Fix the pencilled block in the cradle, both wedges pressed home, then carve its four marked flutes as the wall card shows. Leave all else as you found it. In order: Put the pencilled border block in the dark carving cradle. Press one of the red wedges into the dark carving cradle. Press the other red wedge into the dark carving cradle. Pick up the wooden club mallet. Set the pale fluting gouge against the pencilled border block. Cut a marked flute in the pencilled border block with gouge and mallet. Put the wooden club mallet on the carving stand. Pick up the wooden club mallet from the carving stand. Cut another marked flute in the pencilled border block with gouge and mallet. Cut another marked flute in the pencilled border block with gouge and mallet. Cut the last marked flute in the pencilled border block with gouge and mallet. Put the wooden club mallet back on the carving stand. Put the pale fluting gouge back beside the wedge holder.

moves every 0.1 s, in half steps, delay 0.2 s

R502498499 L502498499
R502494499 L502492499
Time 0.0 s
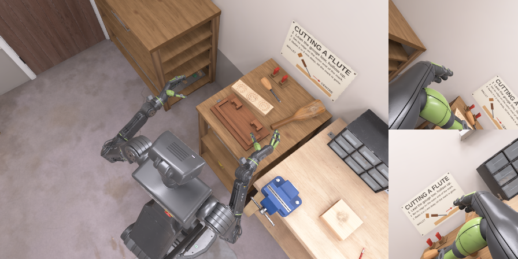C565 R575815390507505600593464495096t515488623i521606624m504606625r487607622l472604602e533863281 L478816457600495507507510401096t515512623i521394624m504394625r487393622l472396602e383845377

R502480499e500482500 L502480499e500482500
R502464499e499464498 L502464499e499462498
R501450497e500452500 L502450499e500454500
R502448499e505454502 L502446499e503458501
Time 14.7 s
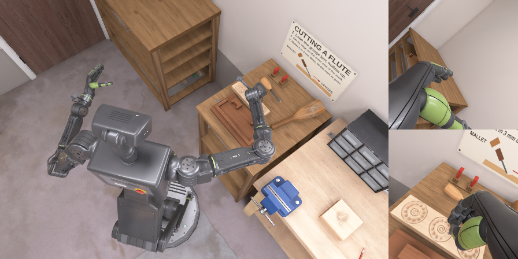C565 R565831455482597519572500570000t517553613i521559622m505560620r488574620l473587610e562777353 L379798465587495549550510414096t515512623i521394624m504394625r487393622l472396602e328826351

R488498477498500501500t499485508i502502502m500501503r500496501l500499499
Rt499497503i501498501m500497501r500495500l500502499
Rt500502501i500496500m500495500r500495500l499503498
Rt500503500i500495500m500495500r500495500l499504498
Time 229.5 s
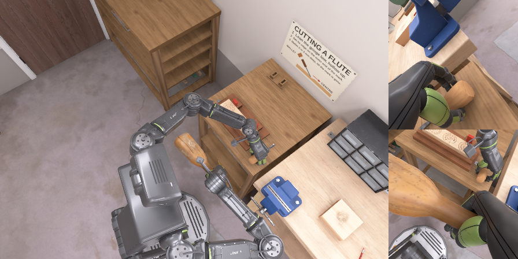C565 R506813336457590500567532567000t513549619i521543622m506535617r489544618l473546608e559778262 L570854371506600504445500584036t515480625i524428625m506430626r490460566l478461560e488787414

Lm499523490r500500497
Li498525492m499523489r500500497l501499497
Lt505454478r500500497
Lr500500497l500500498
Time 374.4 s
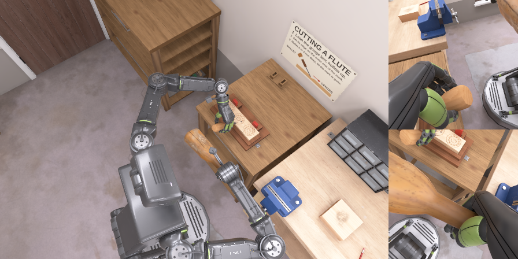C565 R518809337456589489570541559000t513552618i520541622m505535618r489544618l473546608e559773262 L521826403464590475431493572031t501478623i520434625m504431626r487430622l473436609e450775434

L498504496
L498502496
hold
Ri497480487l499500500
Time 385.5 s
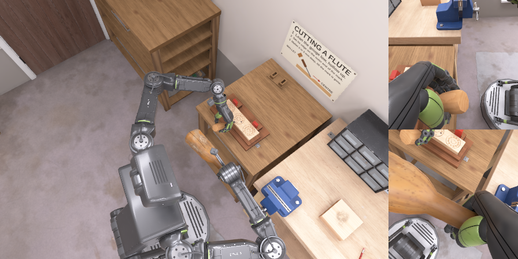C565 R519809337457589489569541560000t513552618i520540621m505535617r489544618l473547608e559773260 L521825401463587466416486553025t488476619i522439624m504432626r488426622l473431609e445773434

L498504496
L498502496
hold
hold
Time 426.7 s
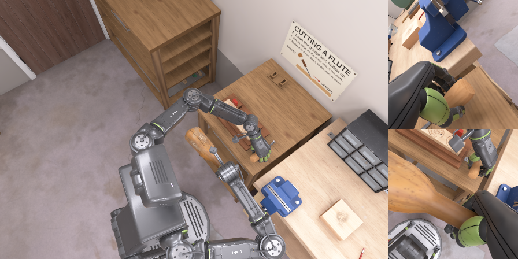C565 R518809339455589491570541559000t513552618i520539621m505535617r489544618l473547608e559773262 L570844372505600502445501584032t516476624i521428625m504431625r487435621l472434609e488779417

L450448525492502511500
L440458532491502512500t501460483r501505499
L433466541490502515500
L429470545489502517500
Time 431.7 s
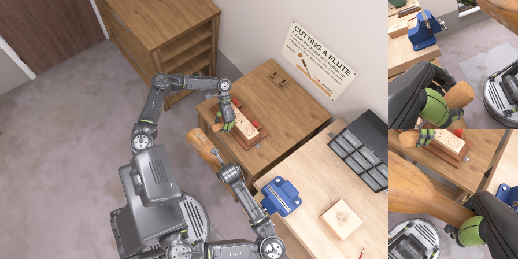C565 R519809338455589491569541559000t513552618i520540621m505535618r489544618l472547608e559774260 L522827404468592476446503584032t512478624i521431625m504431625r487434622l472434609e454774433

hold
R498494496 L498496496
Lt503458483r501506498
hold
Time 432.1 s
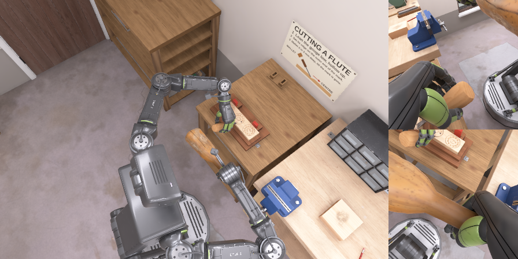C565 R519809337455589491570541559000t513552618i520540621m505535618r489544618l472547608e559774260 L522827404468592476446503584032t510478624i521431625m504431625r487434622l472434609e454774433

hold
L496490497501494502500
L496486497502488504500
L498486496505486504500
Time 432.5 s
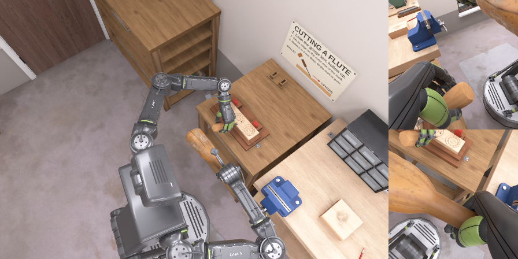C565 R518809337455589491570541559000t513552618i520540621m505535618r489544618l472547608e559774260 L522827404468592476446503584032t508478623i521431625m504431625r488432622l472434609e454774433

L498490496506486506500
L499494498504486507500t505459484m500514495r501507498
L497496499503488505500
L498500496
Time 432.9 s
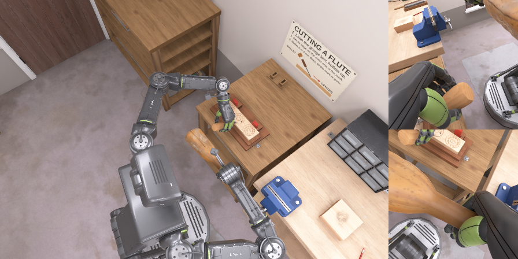C565 R518809337455589491570541559000t513552618i520540621m505535618r489544618l472547608e559774260 L522825404467591475439499579032t508478623i521431625m504431625r488432622l472434609e451773433

L498504496e504494500
hold
hold
hold
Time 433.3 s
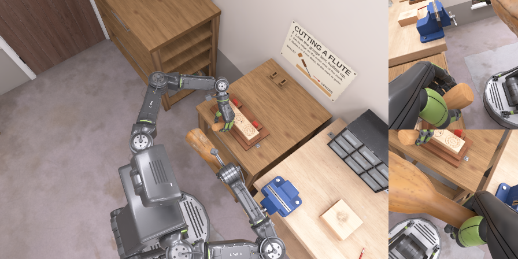C565 R518809337455589491570541559000t513552618i520540621m505535618r489544618l472547608e559773260 L521826404466590475435496576032t507478623i521432625m504431625r488432622l472434609e450772434

hold
hold
hold
L499498498
hold
L499498498
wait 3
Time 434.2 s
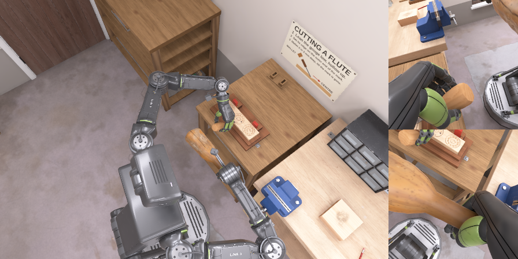C565 R518809337455589491570541559000t513552618i520540621m505535618r489544618l472547608e559773260 L522826404466591475435497576032t506478623i521432625m504431625r488432622l472434609e451772434

L496496497
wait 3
R529524528500522496500
R559556559493542488500 L498498496
R584570571490550485500
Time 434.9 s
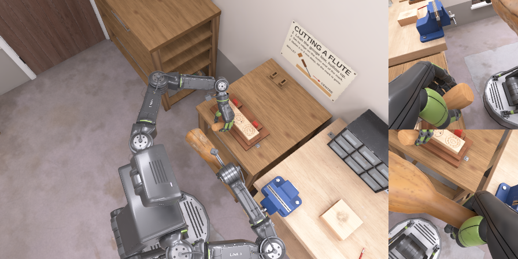C565 R519810338456589491570541558000t513552618i520539621m505535617r489544618l472547608e559773260 L521826404466591475435497576032t506478623i521432625m504431625r488432622l472434609e450772434

R574556558493540488500
R492488493508500502500
R409418424520466516500i498483488l500498499 Lt516459485i500517494
R394408414518460517500i497481487l500498500
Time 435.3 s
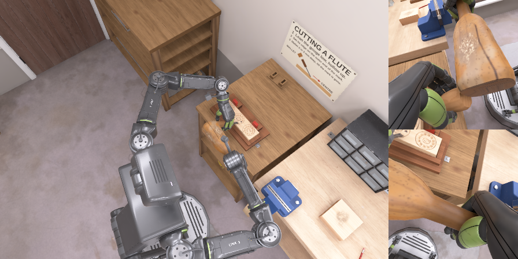C565 R532822351461592495585538537000t513550618i520537620m505534617r489544618l472550609e557776272 L522827406467591475434497575029t496478622i520435624m504431625r488429623l472434609e450772434

R438448452512476509500i497479486l501500500 Lt516458485
R485484490l500500501 L498498501500498500500
hold
Rl501500500
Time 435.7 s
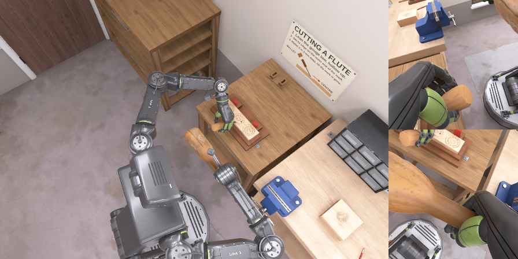C565 R515809337456589493571540558000t513552618i520540621m505535618r489544618l472547608e559774262 L521826403466591475435496576031t503479623i521433625m504431625r488431622l472434609e450772434

hold
Ri497480487l501500499 Lt512457483i499520493r500507498
R496492493
hold
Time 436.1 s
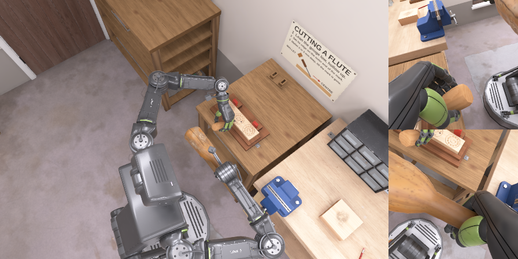C565 R516809338455589492572541557000t513552618i520540621m505535618r489544618l472547608e559774263 L521827404466590474434497575032t504479623i521433625m504431625r488432622l472434609e450772434

L498496496
hold
hold
R498494496
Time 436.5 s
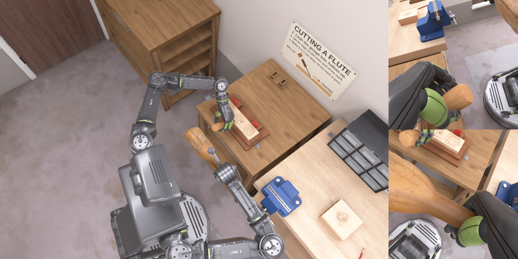C565 R516809338455589492572541557000t513552618i520540621m505535618r489544618l472547608e559774263 L521826404466590474434497575032t505479623i522433625m504431625r488432622l472434609e450772434

hold
R498494496506498503500 Lt512457484
R504494495e504494495 L500492496
R512492493505496502500e501494488 L501490493500496500500e503498496
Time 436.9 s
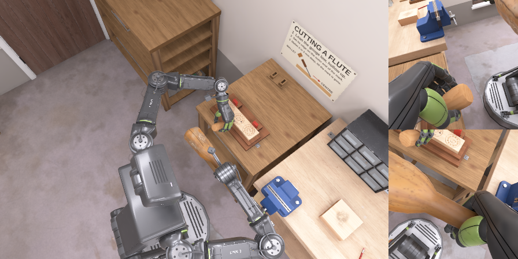C565 R516809338455589492572541557000t513552618i520540621m505535618r489544618l472547608e559774263 L521826404466590474434497575032t505479623i522433625m504431625r488432622l472434609e450772434

R524492489504492503500 L503486489500492500500
R533488489505488502500i497479486l501500501 L509484486500490500500
R543494486503486501500 L509492484501488502500
R550488487503482501500 L512488480500484500500
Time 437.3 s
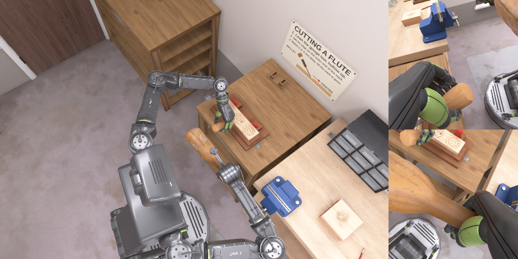C565 R519809337456589490569541560000t513552618i520540621m505535618r489544618l472547608e559773261 L522824403467590473431497573032t507479624i522432625m504431625r488433622l472434609e449771434

R554488487503480501500l500499500 L512488480500482500500
R558488489504478500500 L514490479498480501500
R563488491503478501500 L516492480498480501500
R566486492503478501500 L519492481500478500500
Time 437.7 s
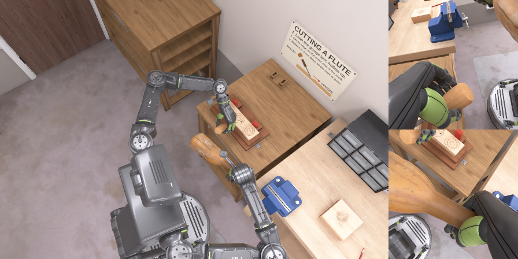C565 R531808334459590482561541568000t513552618i520540621m505535618r489544618l472547609e560773255 L525823399469590469423496564032t507479624i522432625m504431625r488433622l472434609e448771434

R568486495503476501500 L521494480500478500500
R565488499503476501500 L521494480498478501500
R562488501503478501500 L519496481498480501500
R558486503502478499500 L518498483500482500500
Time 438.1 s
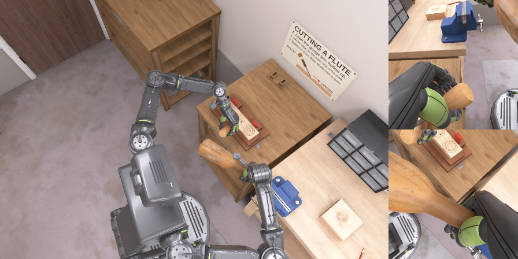C565 R545806333464590474549541577000t513552618i520540621m505535618r489544618l472547609e560773252 L529822395474589464414496551032t507479624i522432625m504431625r488433622l472434609e448771434

R555486505502480499500 L519498485500482500500
R548488506503482501500 L517498486500484500500
R540490506504484503500t503525486i497480487l500500499 L514502488500486500500
R531492504504488503500 L510504490500488500500
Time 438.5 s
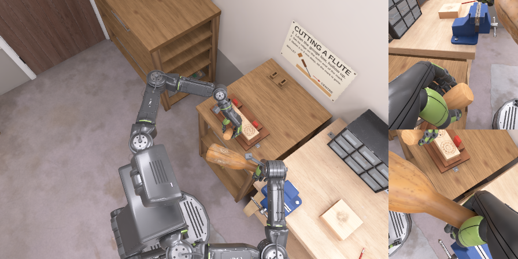C565 R559805335471590468537542583000t513552618i520540621m505535618r489544618l472547609e560771255 L534822392479589460408495538032t507479624i522432625m504431625r488433622l472434609e449770434

R520492503504492503500 L506504494500492500500
R512492501504494503500t503526485i497479486l501500500 L504504495500496500500
hold
R501494497
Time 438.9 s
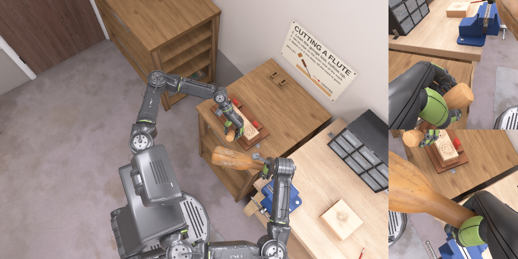C565 R565804336475590465531541586000t513552618i520540621m505535618r489544618l472547608e560771258 L537824391481589458405495532032t507479624i522432625m504431625r488433622l472434609e449770434

hold
R499494498501500506500
Lt509457483m501513494r500505499
hold
hold
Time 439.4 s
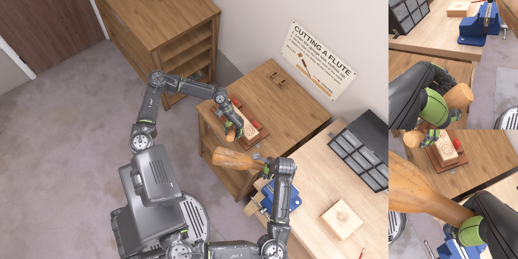C565 R566804336476590465530541586000t513552618i520540621m505535618r489544618l472547608e560770259 L537824390481589458405495531032t507479624i522432625m504431625r488433622l472434609e450771434

hold
hold
R499496498 L499498498
hold
hold
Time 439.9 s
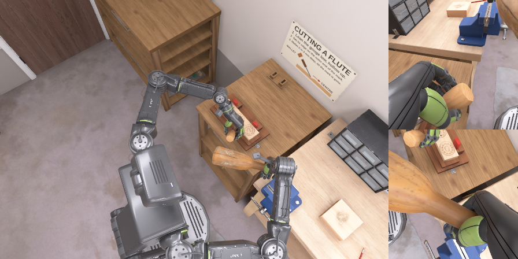C565 R566804336476590465530542586000t513552618i520540621m505535618r489544618l472547608e560770259 L537824390481589458405495531032t507478624i522432625m505431625r487432622l472434609e450771434

hold
R504502512504506503500 L497498499502500499500
R511512524502512499500e498498522 L498500501503500496500
R514518534503514496500 L499502503503500496500
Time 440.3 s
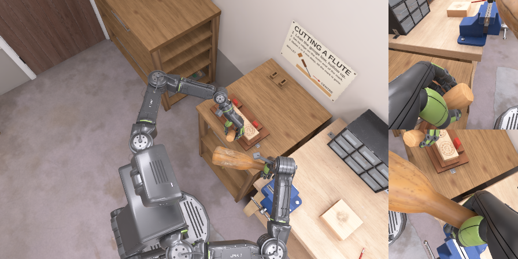C565 R566805337476590465530542586000t513552618i520540621m505535618r489544618l472547608e559770259 L537824391481589458405495531032t507478624i522432625m505431625r487432622l472434609e450771434

R514518534503514496500 L497502504e504496500
R511516528504514498500 L497504499502500499500
R509512520504510500500 L498504496
R505502509505506502500 L497504495
